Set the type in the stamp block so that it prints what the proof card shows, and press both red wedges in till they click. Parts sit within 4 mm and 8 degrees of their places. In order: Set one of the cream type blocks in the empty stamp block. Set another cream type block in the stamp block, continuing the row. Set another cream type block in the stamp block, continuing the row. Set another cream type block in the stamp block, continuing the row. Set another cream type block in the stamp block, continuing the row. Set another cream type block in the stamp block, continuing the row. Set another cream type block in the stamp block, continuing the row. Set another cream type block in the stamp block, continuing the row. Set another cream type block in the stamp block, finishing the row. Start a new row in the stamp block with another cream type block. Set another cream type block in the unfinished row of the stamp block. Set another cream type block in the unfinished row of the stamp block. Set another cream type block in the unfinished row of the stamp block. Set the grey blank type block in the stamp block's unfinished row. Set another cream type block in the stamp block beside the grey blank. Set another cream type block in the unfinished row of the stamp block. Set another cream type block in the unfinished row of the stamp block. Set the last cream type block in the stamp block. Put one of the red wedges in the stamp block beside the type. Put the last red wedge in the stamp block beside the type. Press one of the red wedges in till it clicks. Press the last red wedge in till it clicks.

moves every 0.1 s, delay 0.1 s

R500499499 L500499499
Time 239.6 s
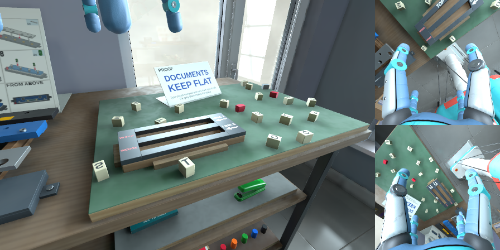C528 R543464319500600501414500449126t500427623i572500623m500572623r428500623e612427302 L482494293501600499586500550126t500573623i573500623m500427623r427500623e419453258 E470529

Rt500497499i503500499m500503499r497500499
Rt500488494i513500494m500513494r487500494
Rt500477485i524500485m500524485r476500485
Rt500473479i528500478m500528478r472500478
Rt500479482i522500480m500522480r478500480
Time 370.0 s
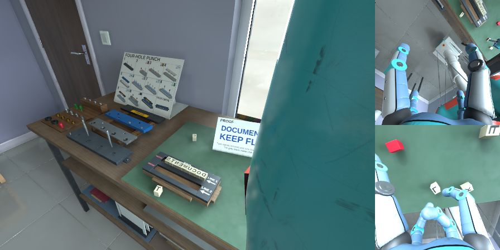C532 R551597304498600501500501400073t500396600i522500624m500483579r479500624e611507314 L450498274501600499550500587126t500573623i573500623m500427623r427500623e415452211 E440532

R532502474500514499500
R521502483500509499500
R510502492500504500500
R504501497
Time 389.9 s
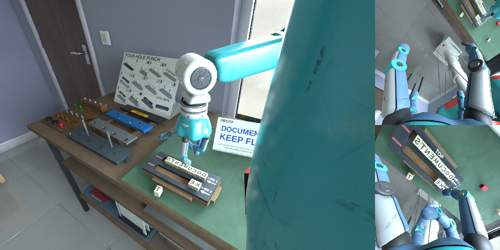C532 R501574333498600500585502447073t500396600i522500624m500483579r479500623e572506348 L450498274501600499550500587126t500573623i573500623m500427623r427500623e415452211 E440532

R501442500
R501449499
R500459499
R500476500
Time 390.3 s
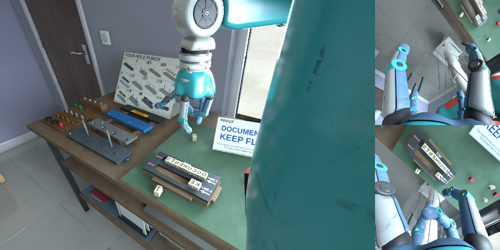C532 R502550333497600500585502447073t500396600i522500624m500483579r479500623e572491353 L450498274501600499550500587126t500573623i573500623m500427623r427500623e415451211 E440532

hold
R501499500
hold
B501500500
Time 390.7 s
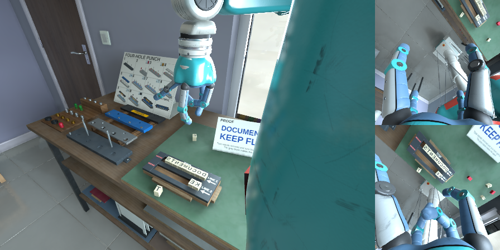C532 R502546333498600499585502447073t500396600i522500624m500483579r479500623e572487353 L450498274501600499550500587126t500573623i573500623m500427623r427500623e415451211 E440532

B507500500
B519500500
B532500499
B543500499
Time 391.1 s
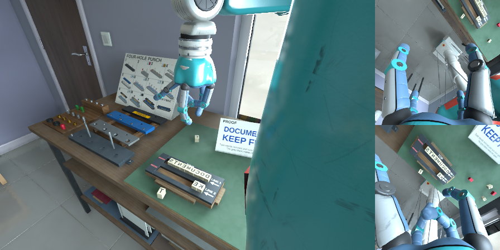C532 R497542334497600500585502448073t500396600i522500624m500483579r479500623e568483355 L445494275501600500550500587126t500573623i573500623m500427623r427500623e411447211 E440532

B552500499
B559500498
B562500498
B562500498
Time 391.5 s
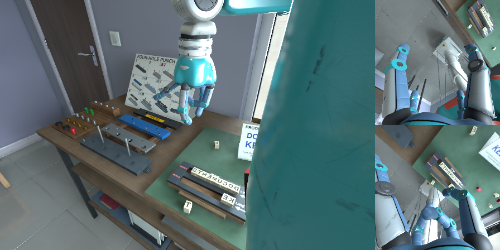C532 R498545336497600499585502447073t500396600i522500624m500483579r479500623e571486355 L445497278501600500551500586126t500573623i573500623m500427623r427500623e413450214 E440532

B559500498
B553499498
B544499499
R504498498500500500500 B533499502
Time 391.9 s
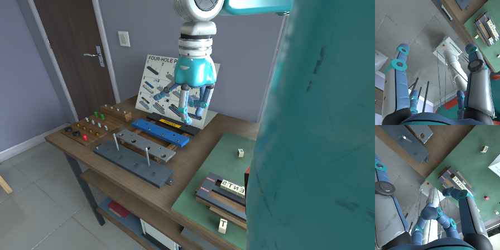C531 R501547336498600499584501446073t500396600i522500624m500483579r479500623e574487354 L448498278501600499551500586126t500573623i573500623m500427623r427500623e415452214 E440532

B519499504
hold
hold
hold
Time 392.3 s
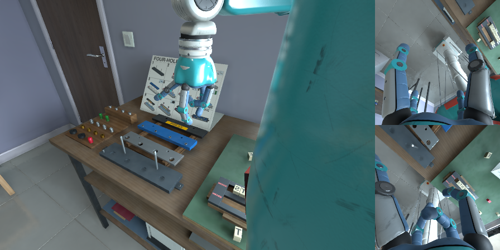C532 R501549332498600499585501447073t500396600i522500624m500483579r479500623e573489352 L449500273501600499551500586126t500573623i573500623m500427623r427500623e414453210 E440532

hold
hold
hold
hold
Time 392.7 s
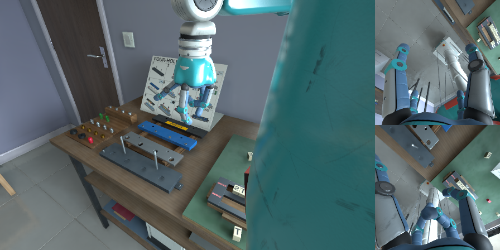C532 R501544338498600499586501448073t500396600i522500624m500483579r479500623e572484359 L449495279501600499549500587126t500573623i573500623m500427623r427500623e415448215 E440532

hold
hold
hold
R501501501500502500500
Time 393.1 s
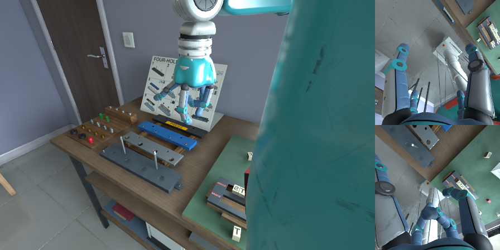C532 R501544338498600499586501448073t500396600i522500624m500483579r479500623e571484359 L450495279501600499549500587126t500573623i573500623m500427623r427500623e415449215 E440532

R505503502501506501500
R512507506502515503500
R518511511504524504500
R524516516506534505500e527488489
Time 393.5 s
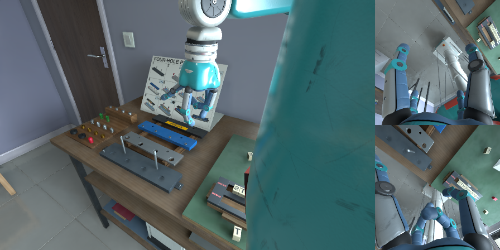C532 R504546340495600501576504435073t500396600i522500624m500483579r479500623e575483358 L450495279501600499549500587126t500573623i573500623m500427623r427500623e415449215 E440532

R528521519508541505500e529493487
R531525520509546505500e526503485
R531528521510548504500
R532531521511549501500
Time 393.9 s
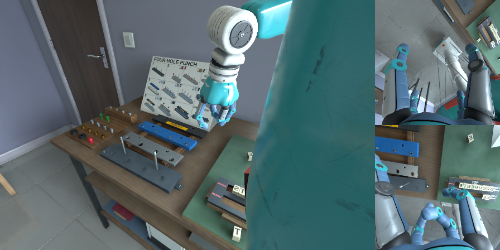C532 R516557349494599516524517404073t500396600i522500624m500483579r479500623e586480353 L450495279501600499549500587126t500573623i573500623m500427623r427500623e415449215 E440532

R532532522511549499500
R531533522511549497500e506543483
R530533522511549495500
R530533522509549494500
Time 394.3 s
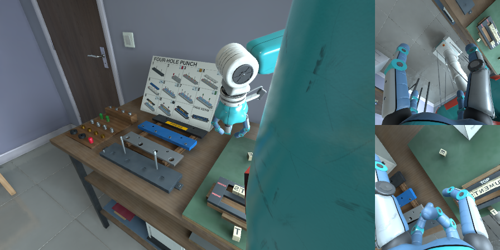C532 R530571360513595528456531416073t500396600i522500624m500483579r479500623e591494346 L450495279501600499549500587126t500573623i573500623m500427623r427500623e415449215 E440532

R530533522508549493500
R529532522506547491500
R527530521505544491500
R523526518503537492500
